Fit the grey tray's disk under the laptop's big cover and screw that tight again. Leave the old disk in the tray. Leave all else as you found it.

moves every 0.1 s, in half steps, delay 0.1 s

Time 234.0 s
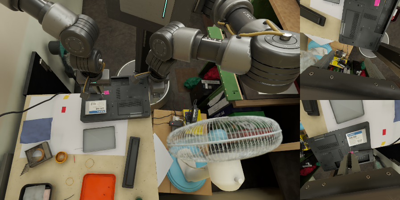C567 R469658324500600501401500490010e420560349 L524652329499600500488500599092e574557304

R547528453498496501500 L513490505
R537522461
R527516472
R517510484
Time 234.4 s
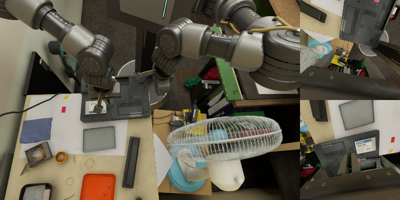C567 R477663316499600500401499488010e430565344 L526651329499600500488500599092e576557304

hold
hold
hold
hold
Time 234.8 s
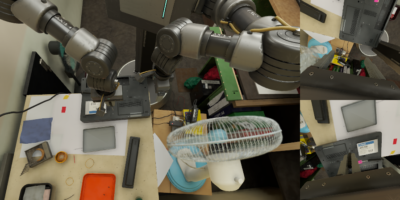C567 R478663315500600500401500488010e431566344 L525651329499600500488500599092e576557304

hold
R500508500
R500518500500498500500
R500522500
R498518501
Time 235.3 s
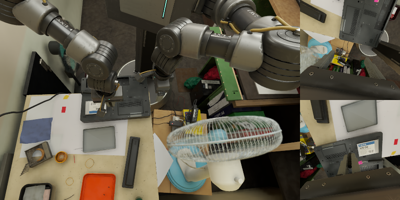C567 R478665315500600500401500487010e431567343 L525651329499600500488500599092e576557304

R498512501
R500510500
R500508500
R500508500
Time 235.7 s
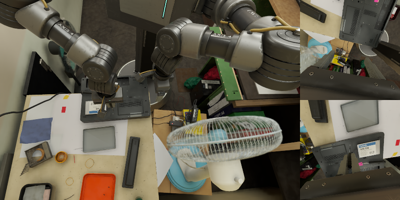C567 R478668315500600500401500487010e431569343 L525651329499600500488500599092e576557304

R500504500
hold
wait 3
R500492500499490498500
R499482498499476498500
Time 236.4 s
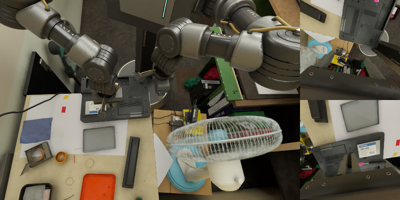C567 R478668315499600500401499487010e431569343 L525651329499600500488500599092e576557304

R500480496500456500500
R501486497502440499500
R501492497502432499500
R498494496500430500500e513476505
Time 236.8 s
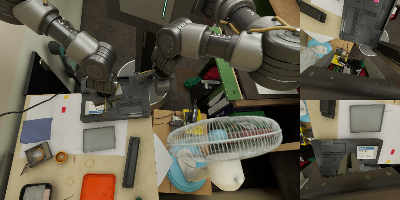C567 R478665315500600500411500455010e432565344 L526651329499600500488500599092e576557304

R500496496500428500500
R498496496500426500500
R499496498500428500500
R501496497500428500500
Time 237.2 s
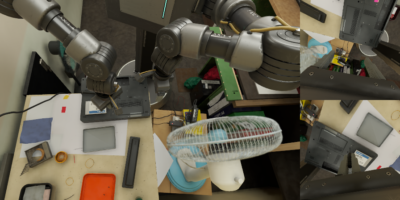C567 R477664314500600500444500417010e435561345 L526651329499600500488500599092e576557304

R500498496500428500500
R499496494500426500500
R498496496500428500500
R499496498500428500500
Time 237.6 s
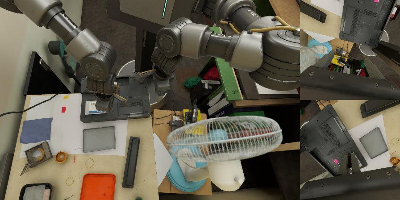C567 R477664313500600500491500400010e437558345 L525651329499600500488500599092e576557304

R499496498500434500500e501494502
R500496496500442500500
R501498497500458500500
R499500498500474500500
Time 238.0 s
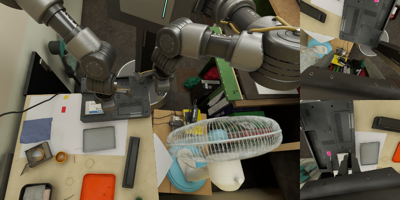C567 R477663312500600500531500405010e438557345 L525651329499600500488500599092e576557304

R500500500500488500500
hold
hold
hold
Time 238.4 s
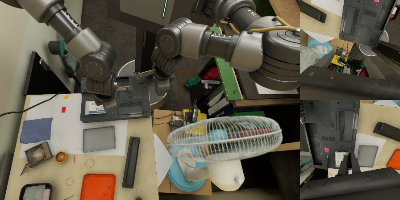C567 R477663312500600500542500409010e439556346 L525651329499600500488500599092e576557304

hold
R500506500
R497512499
R497518499
R499516498
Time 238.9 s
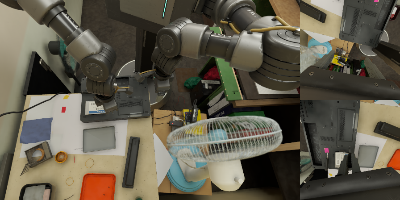C567 R477665312500600500542500409010e439558345 L525651329499600500488500599092e576557304

R500512500
R500508500
R501508502
R500508500
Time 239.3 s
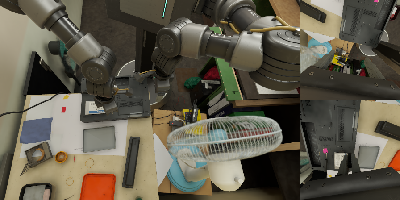C567 R477667312500600500542500409010e439559344 L525651329499600500488500599092e576557304

R500506500
hold
hold
R500506504502532499500
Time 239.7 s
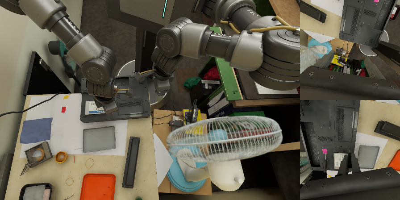C567 R477668311499600499542500409010e439560344 L526651329499600500488500599092e576557304

R500506504502564499500
R500506504502580499500
R501506502500584500500
R501506502500584500500
